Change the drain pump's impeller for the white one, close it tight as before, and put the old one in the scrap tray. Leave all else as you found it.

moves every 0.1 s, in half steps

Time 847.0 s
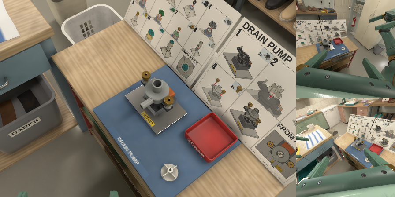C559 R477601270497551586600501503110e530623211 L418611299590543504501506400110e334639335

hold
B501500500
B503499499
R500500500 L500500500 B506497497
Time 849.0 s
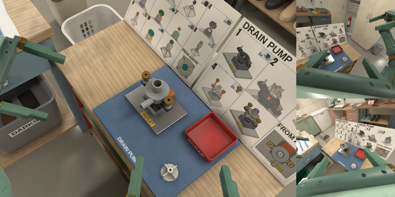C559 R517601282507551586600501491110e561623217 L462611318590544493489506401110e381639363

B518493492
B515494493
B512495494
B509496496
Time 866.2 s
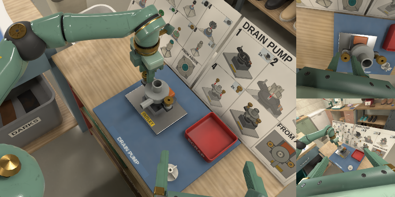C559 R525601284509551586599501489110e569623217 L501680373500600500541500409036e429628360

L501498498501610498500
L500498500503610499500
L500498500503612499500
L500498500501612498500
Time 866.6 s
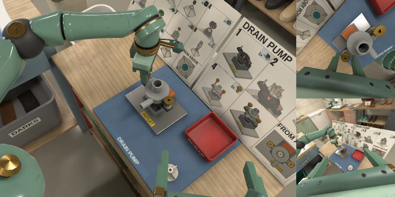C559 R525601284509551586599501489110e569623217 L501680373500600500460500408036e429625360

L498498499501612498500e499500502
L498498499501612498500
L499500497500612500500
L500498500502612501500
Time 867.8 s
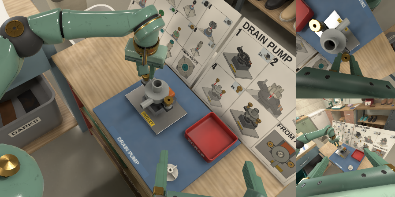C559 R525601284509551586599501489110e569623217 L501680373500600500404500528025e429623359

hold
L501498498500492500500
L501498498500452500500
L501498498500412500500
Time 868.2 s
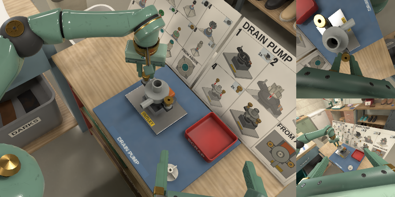C559 R525601284509551586599501489110e569623217 L501680373500600500400500505025e429623359

L501498498498392499500
L501498498497388501500
L501498498497386501500
L501498498497386501500
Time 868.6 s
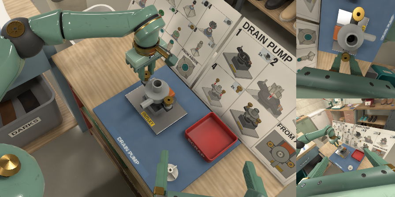C559 R525601284509551586599501489110e569623217 L501680373500600500429500429025e429624359

L501498498498388499500
L501498498498388499500
L501498498497388501500e501516503
L501498498497388501500
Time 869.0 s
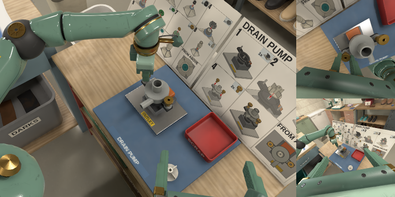C559 R525601284509551586599501489110e569623217 L501680373500600501504501400025e429626360

L501498498498386499500
L501498498498386499500
L501500498498388499500
L501500498498388499500
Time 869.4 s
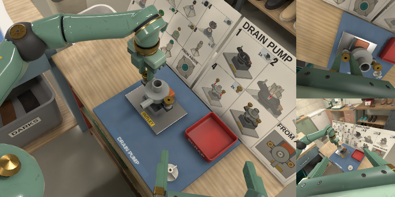C559 R525601284509551586599501489110e569623217 L501680373500600501577501436025e429629360

L501500498498388499500
L501500498498388499500
L501500498498388499500
L501500498498388499500
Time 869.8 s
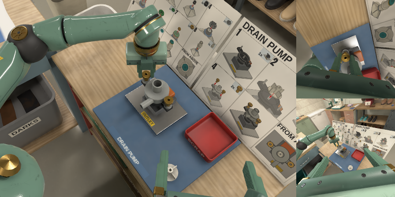C559 R525601284509551586599501489110e569623217 L501680373500600501599500514025e429631361

L501500498498386499500e501522503
L501500498498388499500
L501500498498388499500
L501500498496388498500
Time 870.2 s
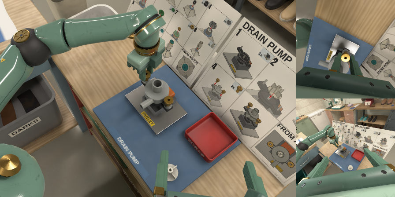C559 R525601284509551586599501489110e569623217 L501680373500600501555499583025e430634361

L501500498496388498500
L501500498497388501500
L501500498497388501500
L500500500498394499500
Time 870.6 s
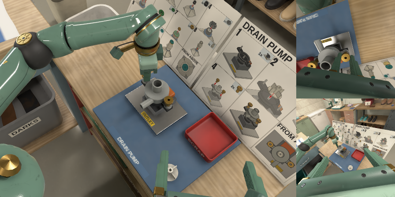C559 R525601284509551586599501489110e569623217 L501680373500600501476499597025e430638361

L500500500498434499500
L500500500498476499500
hold
hold
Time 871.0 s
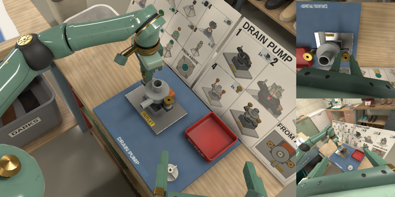C559 R525601283509551586599501489110e569623217 L501680373500600501458499591025e430639361

L500500500498500499514
L500500500498500499511
L499500497498508499500
L499498497501546498500
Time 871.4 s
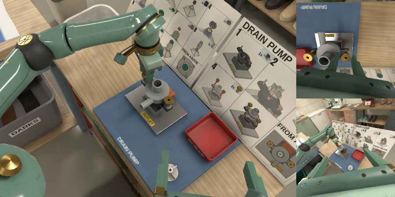C559 R525602284509551586599501489110e569623217 L501680373500600500463500593036e430639361

L498498499501588498500
L500498500501608498500
L500498500501612498500e500490500
L500498500503612499500
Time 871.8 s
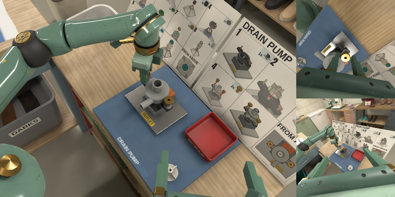C559 R525601284509551586599501489110e569623217 L501680373500600500541500591036e430636361

L498500499503612499500
L499498497500612500500
L501496498500612500500
L501498498501612498500
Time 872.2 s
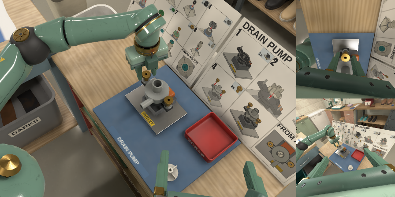C559 R525602284509551586599501489110e569623217 L501680373500600500595500531036e430633361

L498498499501610498500
L498498499501612498500
L500498500501612498500
L500498500503612499500
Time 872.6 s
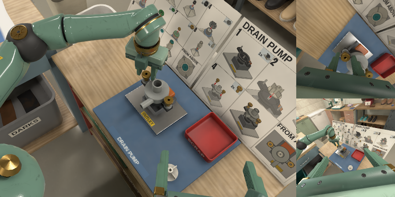C559 R525602284509551586599501489110e569623217 L501680373500600500587500450036e429630360

L500498500503612499500
L499498497501610498500
L498500499501610498500
L498498499501612498500
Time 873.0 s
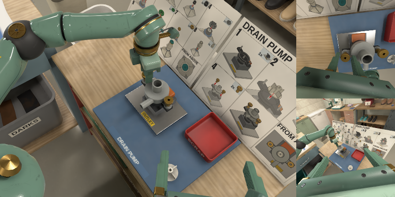C559 R525601284509551586599501489110e569623217 L501680373500600500522500402036e429627360

L500498500501612498500
L501498498501612498500
L500498500503612499500
L498498499502610501500
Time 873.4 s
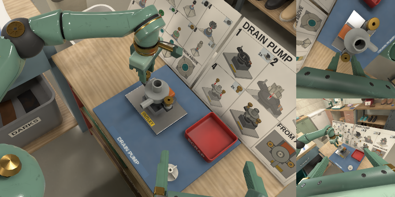C559 R525602284509551586599501489110e569623217 L501680373500600501442501419036e429625360

L498498499500610500500
L500498500500612500500
L501498498501612498500
L499498497501612498500
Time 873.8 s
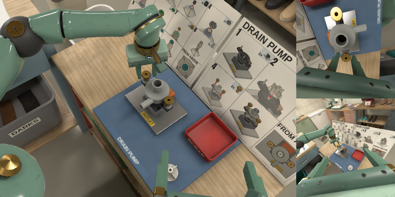C559 R525602284509551586599501489110e569623217 L501680373500600500401500488036e429623359

L498500499501606498500
L500500500502566501500
hold
L499498497500502500500
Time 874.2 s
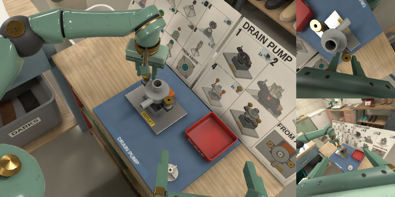C559 R525602284509551586599501489110e569623217 L501680373500600500404499528036e430622358

L498498499500500500464
hold
hold
hold
L501498498499492497500
